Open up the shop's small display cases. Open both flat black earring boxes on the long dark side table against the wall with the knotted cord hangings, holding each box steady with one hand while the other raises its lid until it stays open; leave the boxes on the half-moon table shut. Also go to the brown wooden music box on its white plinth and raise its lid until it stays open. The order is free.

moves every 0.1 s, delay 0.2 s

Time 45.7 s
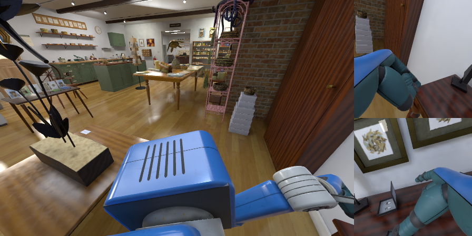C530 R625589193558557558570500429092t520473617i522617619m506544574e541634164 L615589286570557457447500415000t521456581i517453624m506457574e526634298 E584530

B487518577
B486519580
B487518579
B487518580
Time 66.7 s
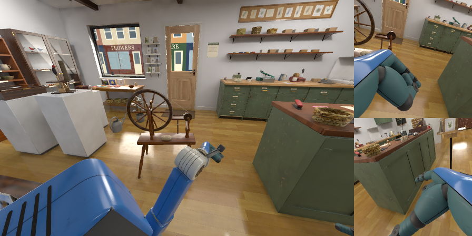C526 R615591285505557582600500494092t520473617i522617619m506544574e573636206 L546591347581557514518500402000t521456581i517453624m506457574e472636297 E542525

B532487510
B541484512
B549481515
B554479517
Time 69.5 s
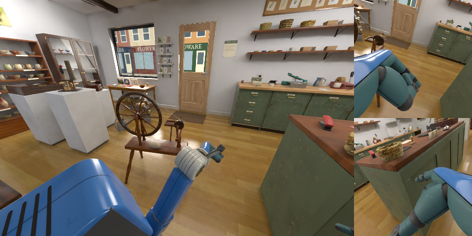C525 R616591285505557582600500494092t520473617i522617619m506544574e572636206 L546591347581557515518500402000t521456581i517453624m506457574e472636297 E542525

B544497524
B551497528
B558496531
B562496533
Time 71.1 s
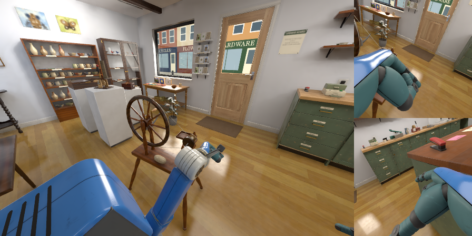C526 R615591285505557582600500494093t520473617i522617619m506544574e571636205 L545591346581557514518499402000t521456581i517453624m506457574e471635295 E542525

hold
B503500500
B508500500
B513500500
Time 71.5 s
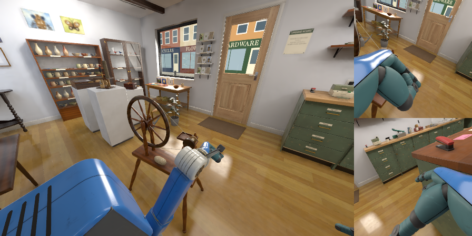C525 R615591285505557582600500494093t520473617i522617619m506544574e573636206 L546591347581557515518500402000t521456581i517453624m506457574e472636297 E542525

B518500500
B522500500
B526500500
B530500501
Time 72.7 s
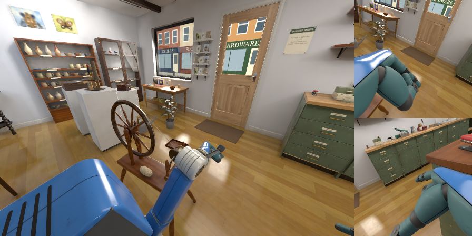C526 R615591285505557582600500494093t520473617i522617619m506544574e573636206 L546591347581557514518500402000t521456581i517453624m506457574e472636297 E542525

B561500501
B564500501
B567500501
B567500501
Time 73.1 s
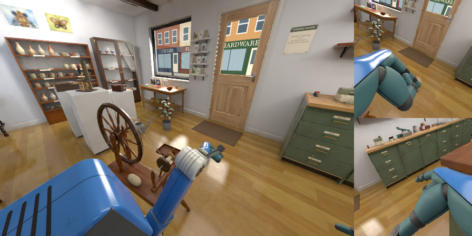C526 R615591285505557582600500494093t520473617i522617619m506544574e571636204 L546591347581557514518500402000t521456581i517453624m506457574e470636294 E542525

B569499501
B571499501
B573500501
B574500502
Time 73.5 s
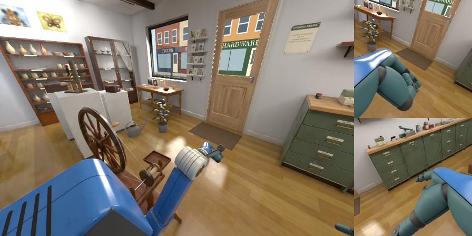C526 R615591285505557582600500494093t520473617i522617619m506544574e573636206 L546591347581557514518500402000t521456581i517453624m506457574e472636297 E542525

B575500502
B575500501
B576500501
B574499501
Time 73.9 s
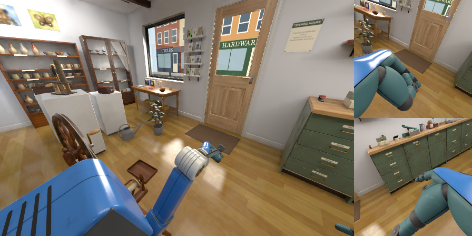C526 R615591285505557582600500494093t520473617i522617619m506544574e573636206 L546591347581557514518500402000t521456581i517453624m506457574e472636297 E542525

B575499501
B574500501
B573500501
B573500501
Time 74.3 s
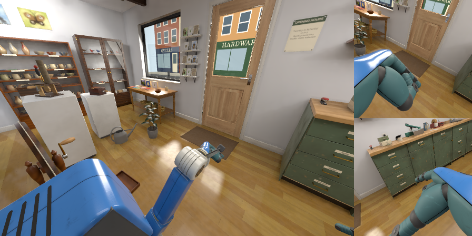C526 R615591285505557582600500494093t520473617i522617619m506544574e573636206 L546591347581557514518500402000t521456581i517453624m506457574e472636297 E542525

B571500501
B568500501
B567499501
B565499501
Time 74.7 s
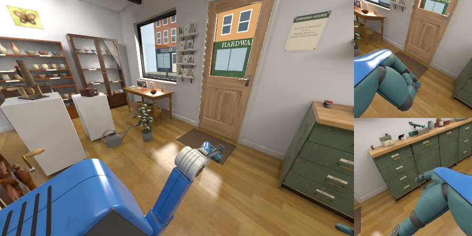C526 R615591285505557582600500494093t520473617i522617619m506544574e570636203 L546591347581557514518500402000t521456581i517453624m506457574e469635294 E542525

B563500501
B560500501
B558500501
B554500501
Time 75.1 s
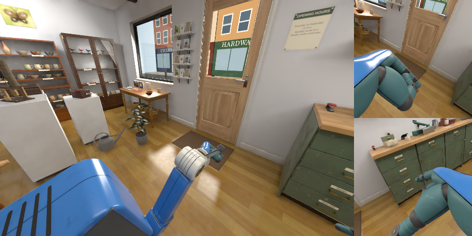C526 R615591285505557582600500494093t520473617i522617619m506544574e571636204 L546591347581557514518500402000t521456581i517453624m506457574e470636294 E542525

B551500501
B548500501
B544500501
B541500501
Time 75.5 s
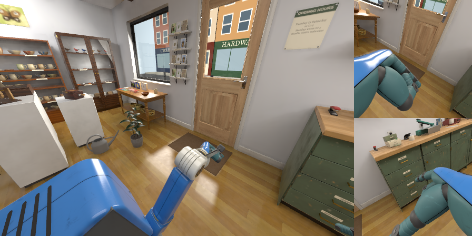C526 R615591285505557582600500494093t520473617i522617619m506544574e571636204 L546591347581557514518500402000t521456581i517453624m506457574e470636295 E542525

B537499501
B532499500
B527500500
B524500500
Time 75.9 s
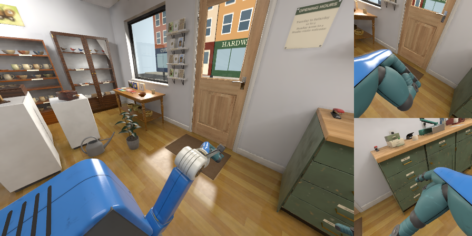C526 R615591285505557582600500494093t520473617i522617619m506544574e573636206 L546591347581557514518499402000t521456581i517453624m506457574e471635296 E542525

B520500501
B515500501
B510500500
B506500500
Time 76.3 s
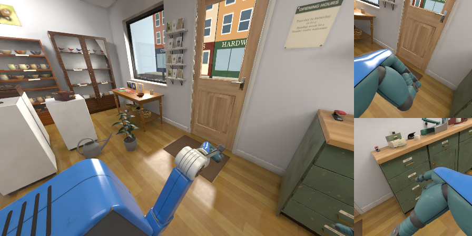C526 R615591285505557582600500494093t520473617i522617619m506544574e572636206 L546591347581557514518500402000t521456581i517453624m506457574e471635296 E542525

B504501500
B506503503
B512507508
B521512513
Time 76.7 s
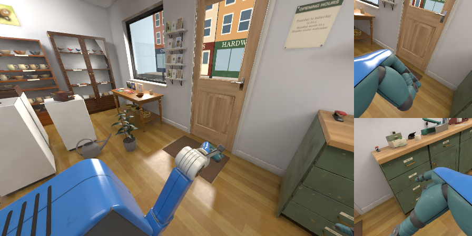C525 R615591285505557582600500494093t520473617i522617619m506544574e573636206 L546591347581557515518500402000t521456581i517453624m506457574e472636297 E542525

B529516518
B536520522
B542524526
B548527530
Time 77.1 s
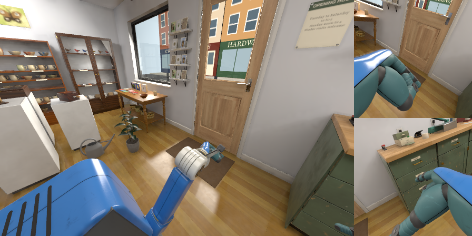C525 R615591285505557582600500494093t520473617i522617619m506544574e573636207 L546591347581557515518500402000t521456581i517453624m506457574e471636297 E542525

B552530533
B556532535
B558533536
B560535537
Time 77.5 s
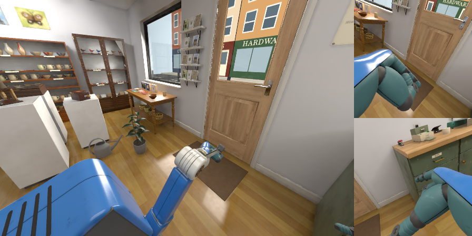C526 R615591285505557582600500494093t520473617i522617619m506544574e571636202 L546591347581557514518500402000t521456581i517453624m506457574e471636294 E542525

B560535537
B558534537
B556533536
B555532534
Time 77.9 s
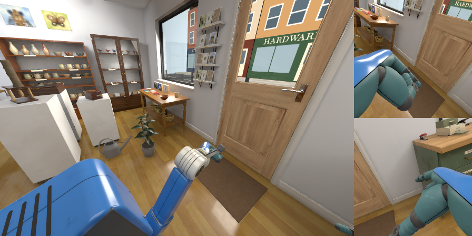C526 R615591285505557582600500494093t520473617i522617619m506544574e573636206 L546591347581557514518499402000t521456581i517453624m506457574e471635296 E542525

B551529532
B544525528
B538522524
B532518520
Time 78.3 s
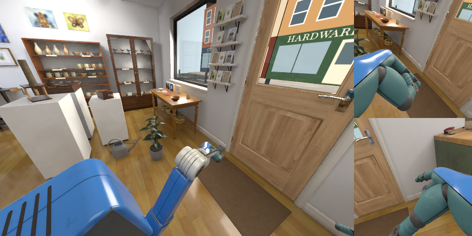C526 R615591285505557582600500494093t520473617i522617619m506544574e572636202 L546591346581557514518499402000t521456581i517453624m506457574e472635293 E542525

B525514516
B518510511
B509505506
B503503502
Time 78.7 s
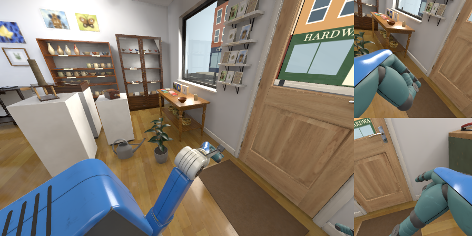C526 R615591284505557582600500494093t520473617i522617619m506544574e573636205 L546591346581557514518499402000t521456581i517453624m506457574e472635296 E542525

B503506501
B507513502
B512521503
B516529504
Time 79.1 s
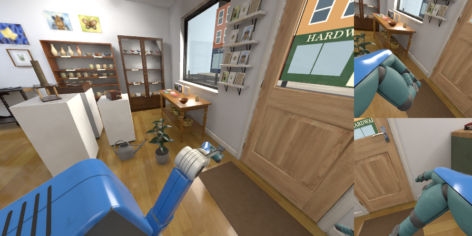C525 R615591285505557582600500494093t520473617i522617619m506544574e572636206 L545591347581557515518500402000t521456581i517453624m506457574e471636297 E542525

B520536505
B522541506
B525546508
B528551509
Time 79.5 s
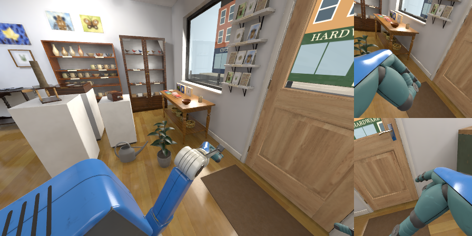C525 R615591285505557582600500494093t520473617i522617619m506544574e572636207 L545591347581557514518500402000t521456581i517453624m506457574e471636297 E542525

B530554509
B531557509
B533560509
B534562510
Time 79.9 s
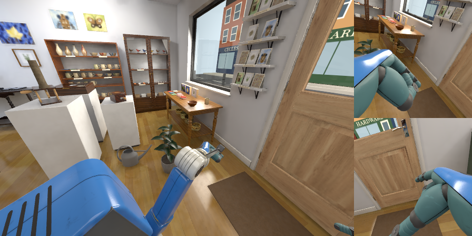C526 R615591285505557582600500494093t520473617i522617619m506544574e574636203 L545591347581557514518500402000t521456581i517453624m506457574e473636294 E542525

B534563510
B533561510
B533561510
B531557509
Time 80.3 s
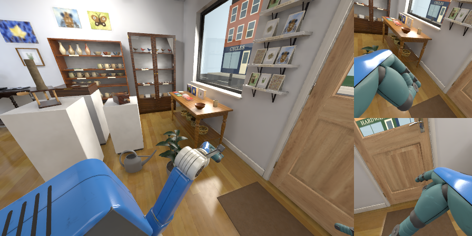C526 R615591285505557582600500494093t520473617i522617619m506544574e573636206 L546591347581557514518500402000t521456581i517453624m506457574e472636297 E542525

B530554509
B528551509
B526547508
B522541506
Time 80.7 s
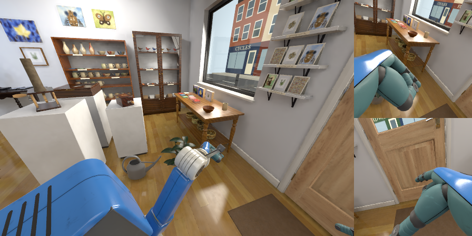C526 R615591285505557582600500494093t520473617i522617619m506544574e573636206 L546591347581557514518500402000t521456581i517453624m506457574e472636297 E542525

B519535505
B516529505
B512522504
B508515502
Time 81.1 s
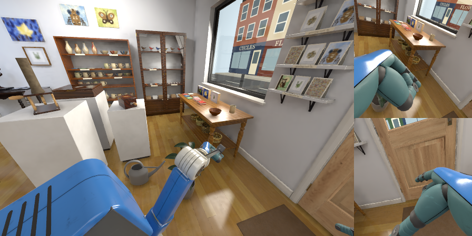C526 R616591284505557582600500494093t520473617i522617619m506544574e574636204 L546591346581557514518499402000t521456581i517453624m506457574e473635295 E542525

B504507501
hold
hold
hold
